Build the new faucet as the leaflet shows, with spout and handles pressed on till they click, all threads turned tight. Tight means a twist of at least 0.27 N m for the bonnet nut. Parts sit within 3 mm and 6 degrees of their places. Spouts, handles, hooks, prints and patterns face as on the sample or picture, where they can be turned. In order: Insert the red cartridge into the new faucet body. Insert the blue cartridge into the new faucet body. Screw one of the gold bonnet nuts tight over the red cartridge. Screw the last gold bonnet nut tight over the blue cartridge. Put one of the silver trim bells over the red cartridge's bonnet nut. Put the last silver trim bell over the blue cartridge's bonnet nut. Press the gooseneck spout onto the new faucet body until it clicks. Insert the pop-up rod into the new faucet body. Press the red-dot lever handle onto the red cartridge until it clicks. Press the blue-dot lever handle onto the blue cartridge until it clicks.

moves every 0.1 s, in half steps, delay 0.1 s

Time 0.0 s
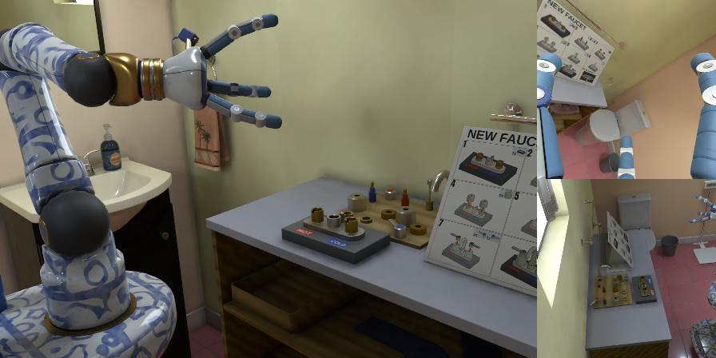C517 R500524450599507510512463408142t500418647i571541647m429541647e385512506

hold
R500510500496500505500t500506500i495497500m505497500
R497528501491498514500t500512500i490494500m510494500
R491550500484498524500t500511500i490494500m510494500
R484572497475496534500t500509499i491495499m509495499e511502510
R476588491467494542500t500506500i491495500m509495500e518500513
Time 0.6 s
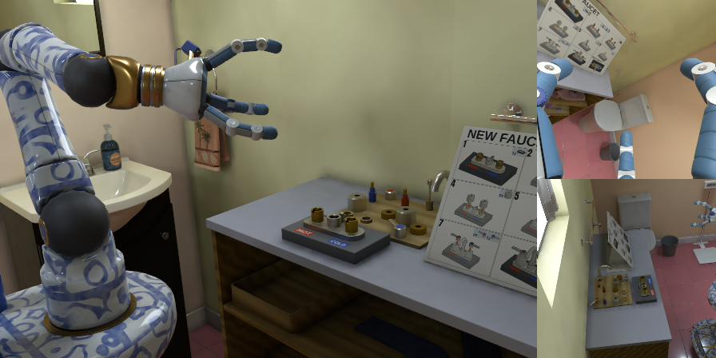C517 R498535450596525509520455413121t500431647i559534647m441534647e386513507

R468596484464494547500t500505500i490495500m510495500e522500515
R458592476463496549500t500506500i490494500m510494500e521502517
R456580472465496545500t500507500i490494500m510494500e521502517
R462558473472498535500t500508500i490494500m510494500
R472538480481498526500t500508500i490494500m510494500
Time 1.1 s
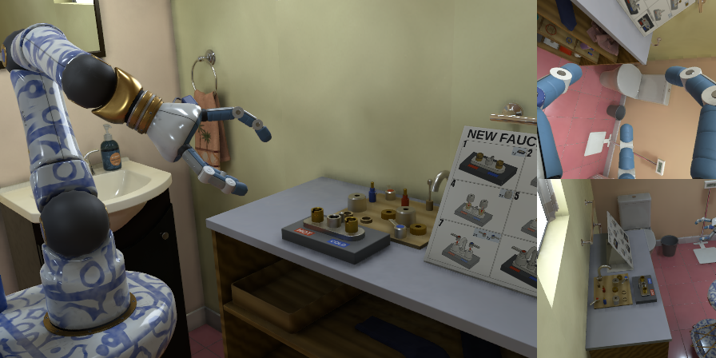C517 R487558444579561500544442431092t500441647i545526647m455526647e391513511

R482520487488498516500t500508500i490494500m510494500
R494506495t500508500i491495500m509495500
Rt500509500i496497500m504497500
Rt500510500i497498500m503498500
Rt500501499i497498499m503498499
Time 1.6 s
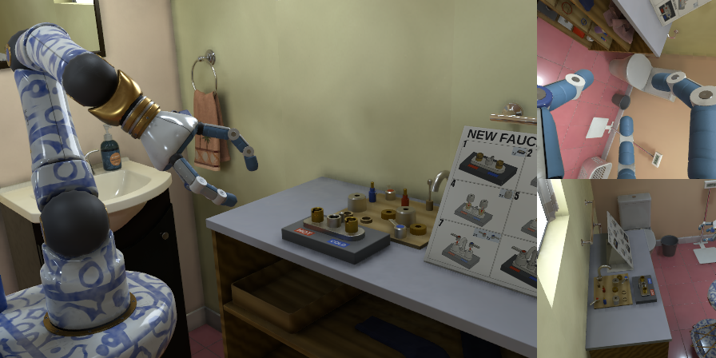C517 R484561442575566497549442435067t500455647i534520647m466520647e391513511

Rt500511498i484491495m516491495
Rt500503500i499500500m501500500
Rt500504501i503502501m497502501
R500496500t500501501
R500482500e503484504
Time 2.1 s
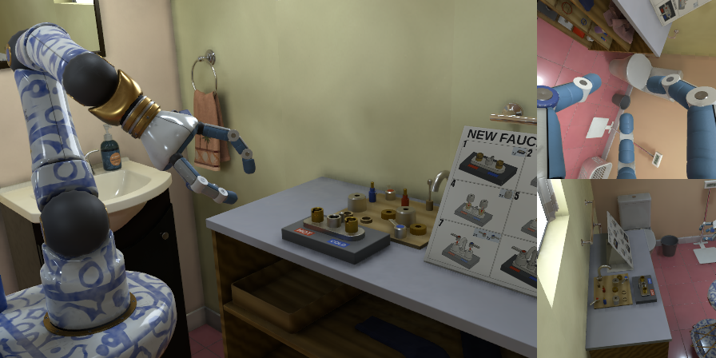C517 R484560442575566497549442435058t500461647i531518646m469518646e391513512

R500466500e503466504
R500454500e502458501
R500450500e500460500
R500456500e500460500
R502460501e500460500
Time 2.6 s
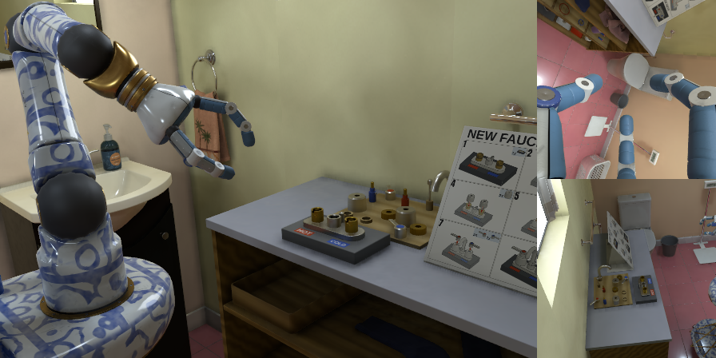C517 R484548442575566497549442435059t500462647i533519647m467519647e392503512

R502460501e498460499
R500464500e498460499
R500472500e500458500
Re500474500
R500498500
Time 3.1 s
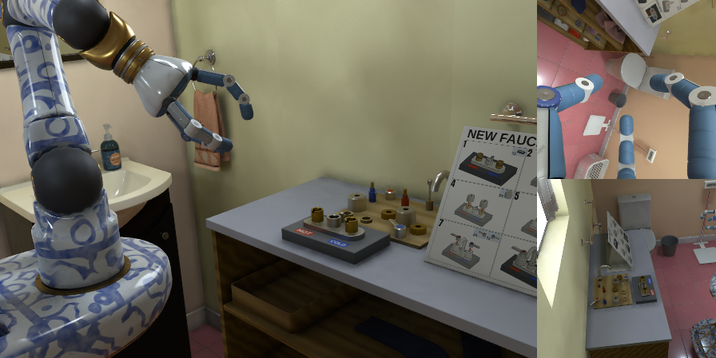C517 R484541442575566497549442435059t500462647i533519647m467519647e392493512

hold
hold
hold
hold
B504497500
B512493500
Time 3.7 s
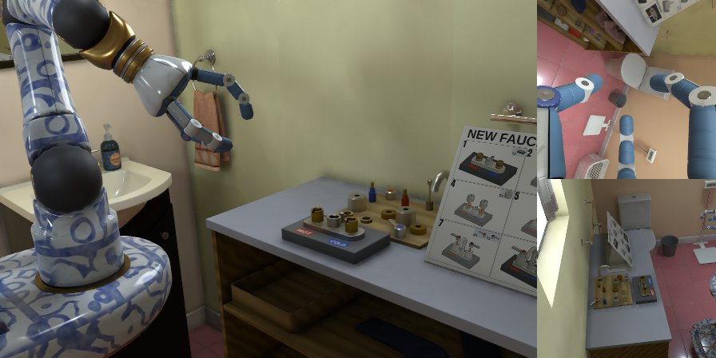C517 R485541442575566497549442435059t500462647i533519647m467519647e393493512

B521488500
B528483500
B535479500
B540476499
B543474499
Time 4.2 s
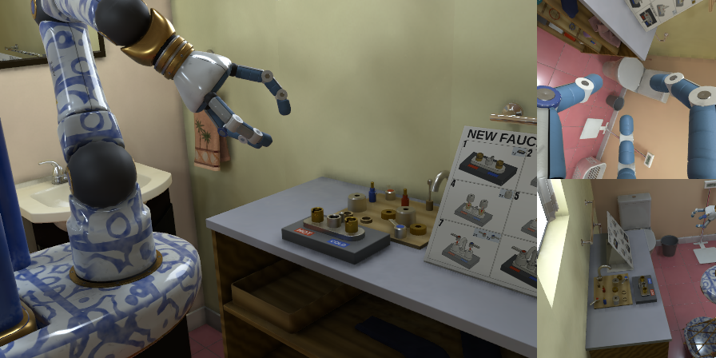C517 R503541446575566497549442435059t500462647i533519647m467519647e411493516

B546472500
B546472500
B544473500
B541475499
B536478499
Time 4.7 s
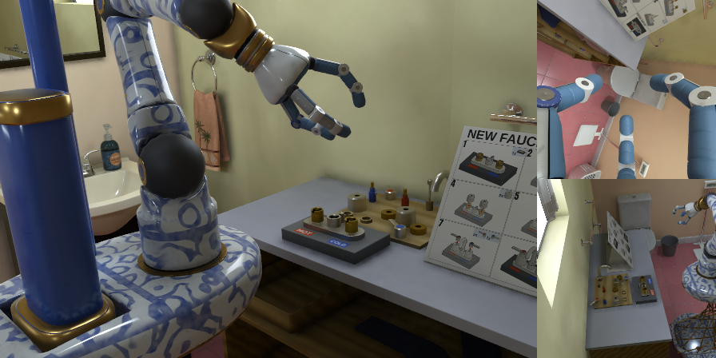C517 R531541452575567497549442435059t500462647i533519647m467519647e439493522

B531482500
B524486500
B515491500
B507496500
hold
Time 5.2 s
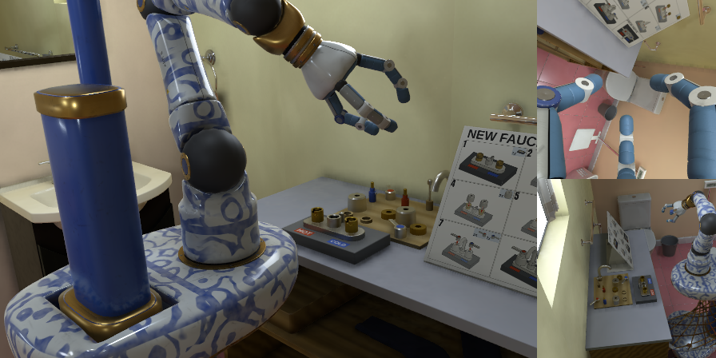C517 R544541455575567497549442435059t500462647i533519647m467519647e452493525

hold
hold
hold
hold
R501502503499498502500
R506508507497494505500e492492485
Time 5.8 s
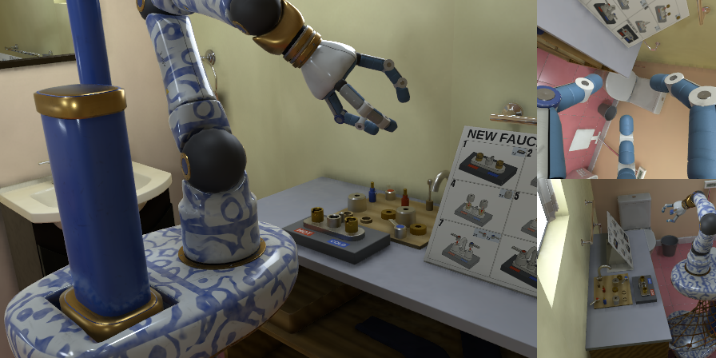C517 R544541455575567497549442435059t500462647i533519647m467519647e452493525

R511516514498488510500e485486471
R514524522496482514500e483480457
R519530529492476516500e483476448
R522534537489470519500e486472436
R527538546485462522500e491470425
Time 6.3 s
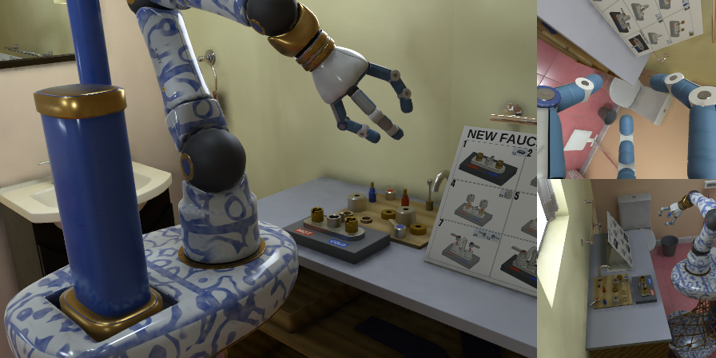C517 R547547461566575505565446447059t500462647i533519647m467519647e447487512

R530540554482458520500e503470419
R534544565480454519500e513470417
R536546577477448516500e527472415
R538544589474444512500e539476423
R535544603472438509500e552478432
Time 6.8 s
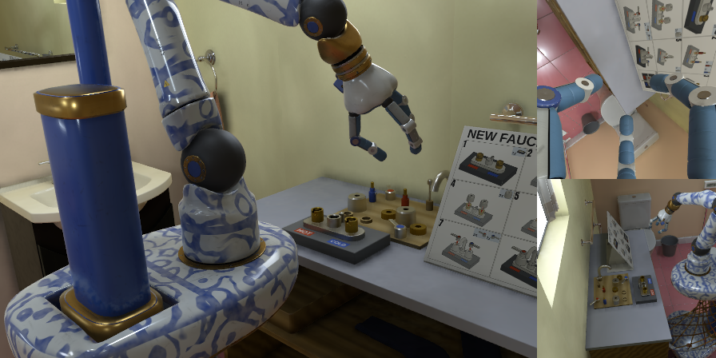C517 R556560479547587513588454492059t500462647i533519647m467519647e453480490

R531544617472434502500e563480446
R524542627476436500500e569486462
R512542638479434497500e571490476
R499542646483434494500e570496491
R487538644486436491500e566498505
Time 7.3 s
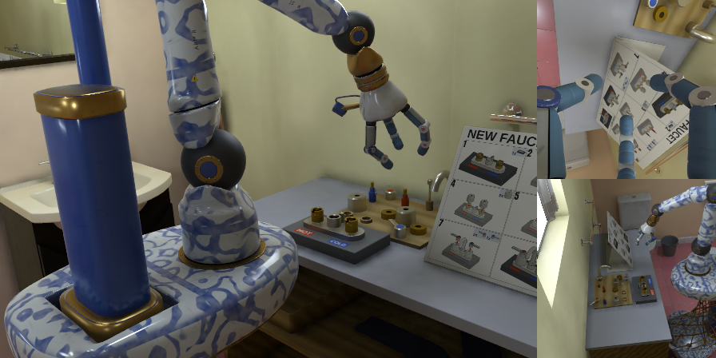C517 R562572514537592516574461555059t500462647i533519647m467519647e472476482

R475536636489442490500e558502514
R464534627493446492500
R458530611496452494500
R459524591498462495500
R464518571500470496500
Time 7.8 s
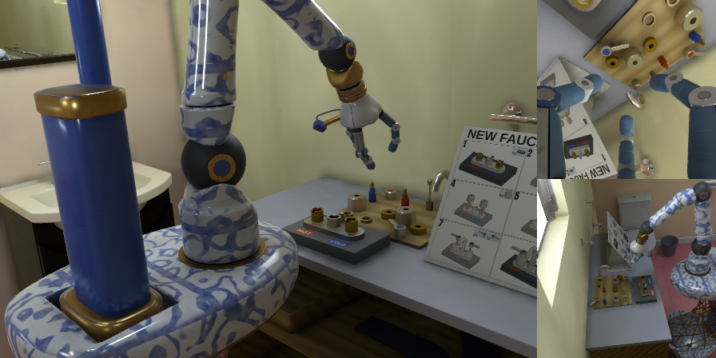C517 R553581549532591526534464587059t500462647i533519647m467519647e485477487

R472512549501480498500
R484508525500490500500
hold
hold
hold
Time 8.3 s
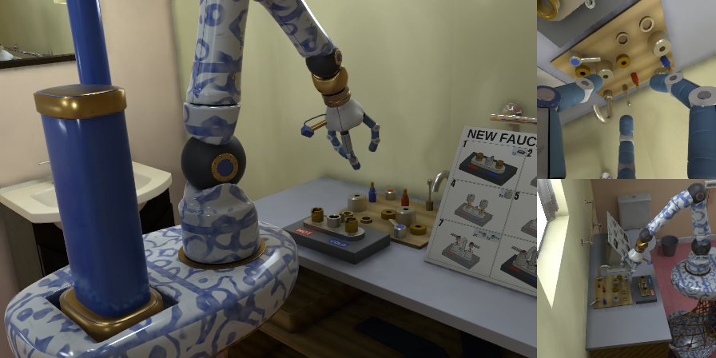C517 R548584558530591529522464591059t500462647i533519647m467519647e487478489

hold
R516500512502510505500t500504500i497498500m503498500
R533504524503526512500t500509500i492496500m508496500
R549516537505548522500t500512500i490494500m510494500
R560526546508566530500t500512500i490494500m510494500e568532561
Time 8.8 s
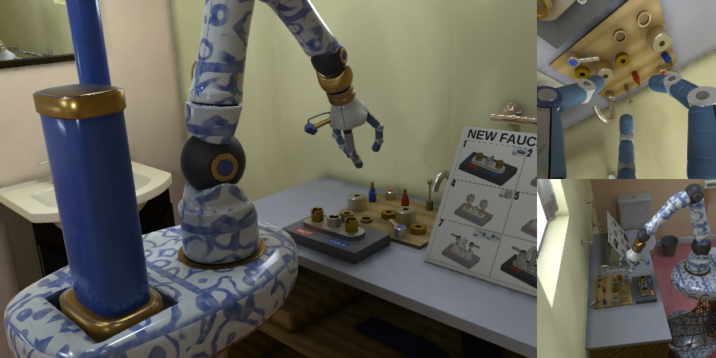C517 R553585562528592526537464586049t500468647i528516647m472516647e496480495

R560530546507576532500t500503500i498499500m502499500e567540569
R555532542505580531500t500510496i487493495m513493495
R551532537502582528500t500503500i498499500m502499500
R551532537501584527500t500503501i497498501m503498501
R550536539499584526500t500503500i496497499m504497499
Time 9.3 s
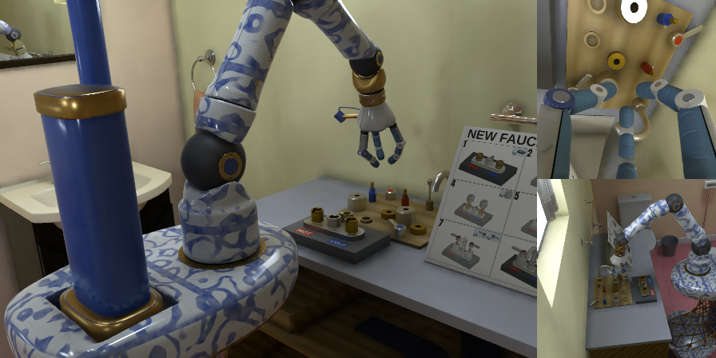C517 R568594573515598514592481534024t500480645i517510645m483510645e512493513

R550540539496582522500t500518491i477487486m523487486
R552546540493580519500t500504498i495497498m505497498
R550550539492576516500t500495503i506504504m494504504
R538546527495556511500t500490505
R524538516496536505500
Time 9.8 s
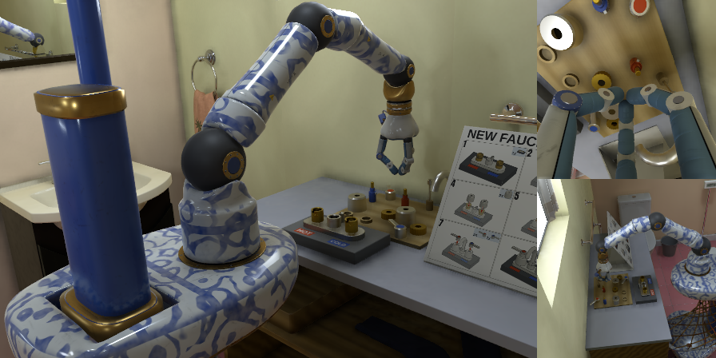C517 R581606582501600501593500463014t500483645i513507645m487507645e525516530

R510522507499518502500
hold
hold
hold
hold
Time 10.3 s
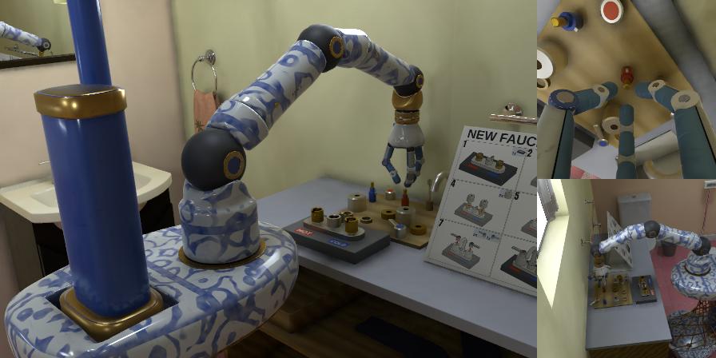C517 R583610584499600500588501452023t500480646i517510647m483510647e526520532

R502510501499500497500i500499500m500499500
R501524503t500504499i495497498m505497498
R499534502t500501500i499499500m501499500
R499534502t500504498i494497497m506497497
R500530500t500499501i502501501m498501501
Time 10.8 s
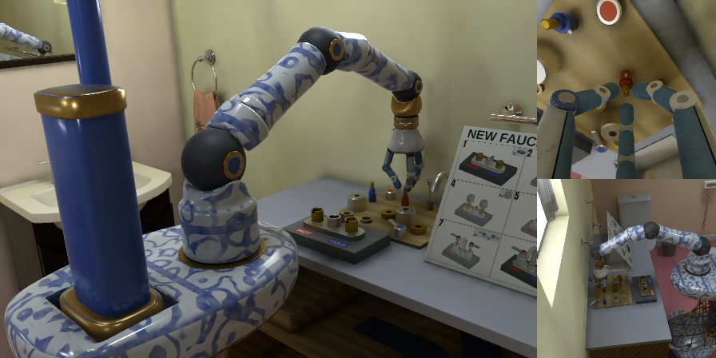C517 R583616584500600500588500452018t500482646i515508646m485508646e527523533

R500524500t500499501i502501501m498501501
hold
R500504500
R500500500
hold
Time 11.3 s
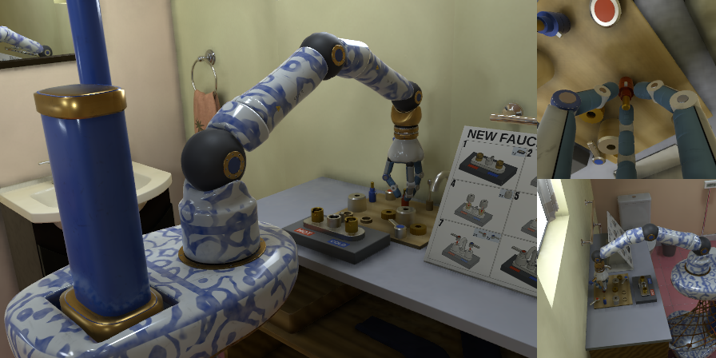C517 R583620584500600500588500452021t500481647i516509647m484509647e527524534

Rt500503500i498499500m502499500
Rt500505500i496498500m504498500
Rt500505500m504498500
Rt500505500i495497500m505497500
Rt500505500i496497500m505497500
Rt500506500i495497500m505497500
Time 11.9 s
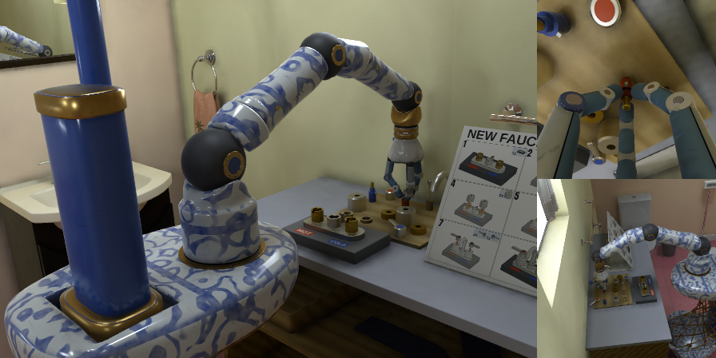C517 R583620584500600500588500452010t500487647i512507647m488507647e527524534

Rt500504498i495497497m505497497
Rt500511493i486492490m514492490
Rt500518488i478487483m522487483
Rt500519488i477487483m524486482
R500496500t500518489
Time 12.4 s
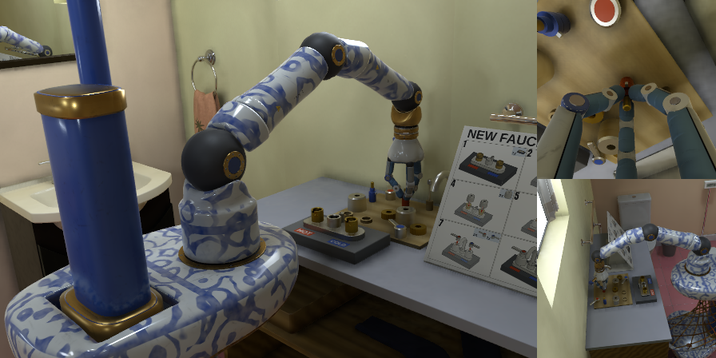C517 R583620584500600500588500452006t500490646i510506646m490506646e527524534

R496484498500496500500t500517490
R491470496500488500500
R469462485500470500500
R448458473500452500500
R432462466500432500500
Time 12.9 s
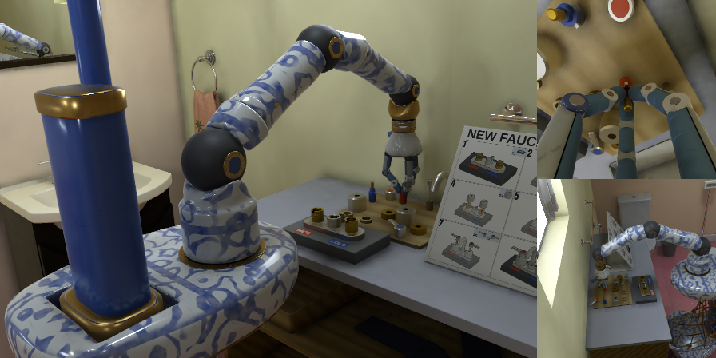C517 R578614582500600500595500467006t500490646i510506646m490506646e523514530

R426468460500418500500
R426472460500412500500
R427476463500410500500
R430480465497410501500
R432484466497410501500
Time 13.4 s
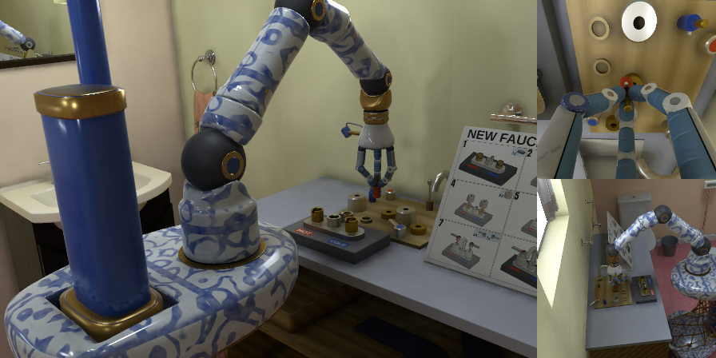C517 R559606572501600501590499543006t500490646i510506646m490506646e514497517

R434486466499412502500
R432486466499412502500
R429486462499412502500
R426486460499414502500i476488483
R421488460499418502500
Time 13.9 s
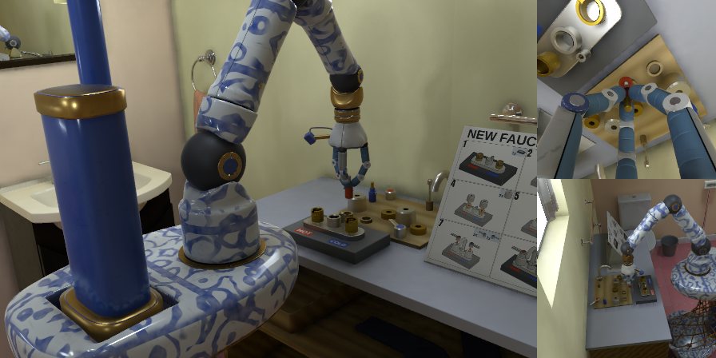C517 R540602562500600501528499596006t500490646i510506646m490506646e506487505

R421492460499426502500
R436498467499446502500
R457504478499466502500
R479504488499484502500
hold
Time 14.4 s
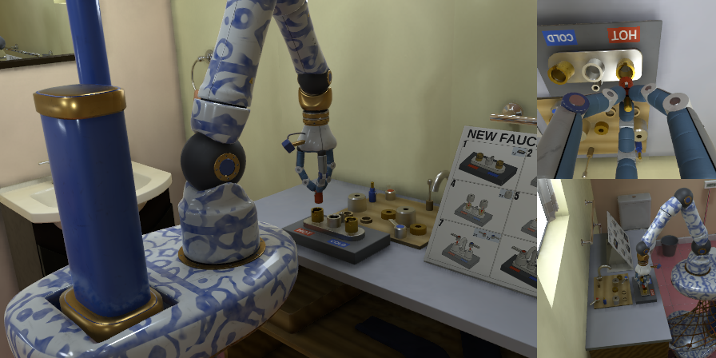C517 R523601554499600501476499597006t500490646i510506646m490506646e499482499

hold
hold
R500502500
R501504498503502499500
R502504496506502501500
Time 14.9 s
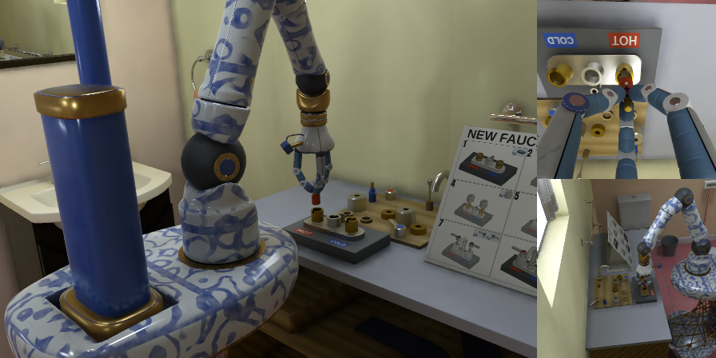C517 R523601554498600501476499597006t500490646i510506646m490506646e499482499

R502504496506504501500
R504506497504502500500
R501510498e511502496
R500510500
R500510500
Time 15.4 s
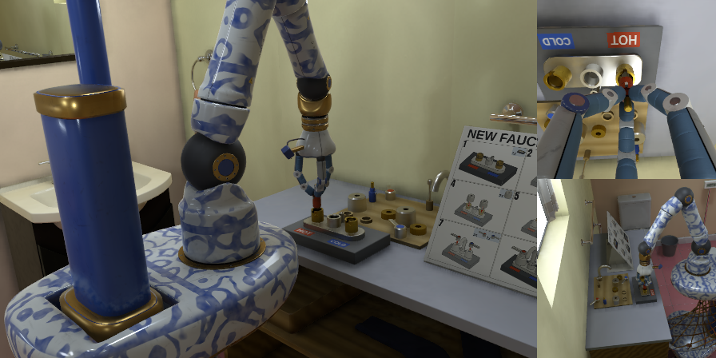C517 R523604553498600505478495597006t500490646i510506646m490506646e501483498

R500510500
R500512500
R500512500
R500516500
R501518498
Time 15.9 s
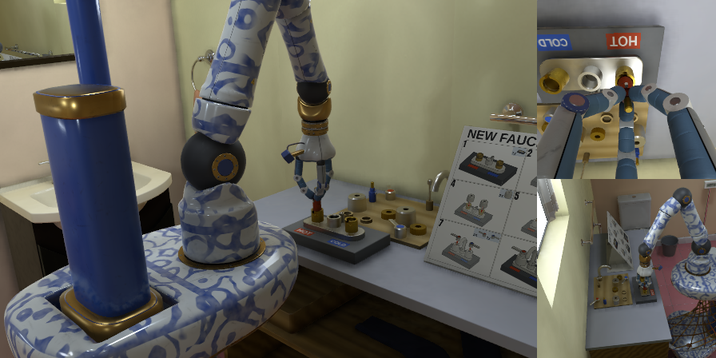C517 R523605554498600505478494597006t500491645i510506646m490506646e502483499

R501520498
R501524498i478486484
R501524498
R500524500
R500524500
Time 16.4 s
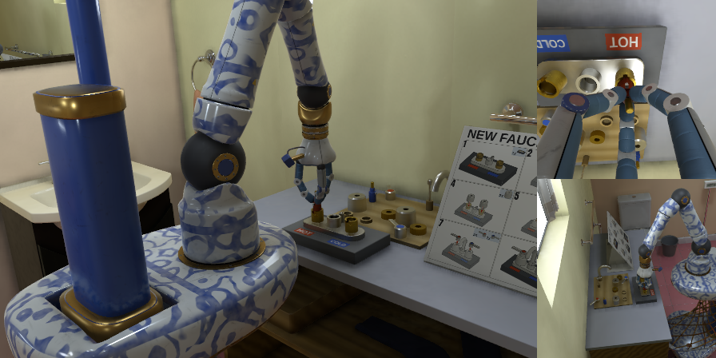C517 R523608553498600505478494597006t500491645i510506646m490507646e504484500

R500524500
R500524500
R500524500
R500524500
R500524500
